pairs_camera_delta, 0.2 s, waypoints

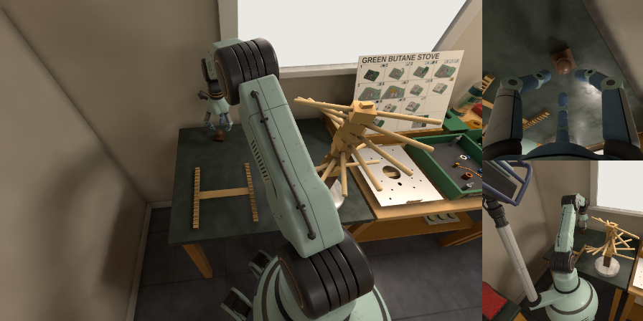R -90 -147 888, 0 64 77, 91 -32 26, 44, tips 0 -30 147, 26 15 147, -26 15 147. Base. Head -52 51. Camera 682, 0 -63 -78

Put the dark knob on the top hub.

position x=-7 y=+2 z=+16 rotation rx=+1.0 ry=+0.6 rz=+1.5 thumb thumb_x=+0 thumb_y=+0 thumb_z=+0 index index_x=+0 index_y=+0 index_z=+0 middle middle_x=+0 middle_y=+0 middle_z=+0
